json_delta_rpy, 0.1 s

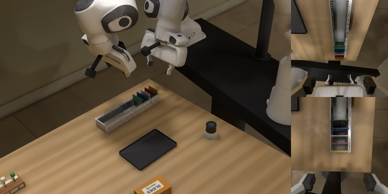R 401 19 891, 34 8 -94, 22 -97 0, 80. L 594 63 976, -33 -8 -94, 22 -98 0, 80. Camera 1079 1111 1675, -40 -71 -58, -86 51 -4

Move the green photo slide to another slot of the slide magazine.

{"right": {"position": {"x": 0.0, "y": 0.1, "z": 0.6}}}
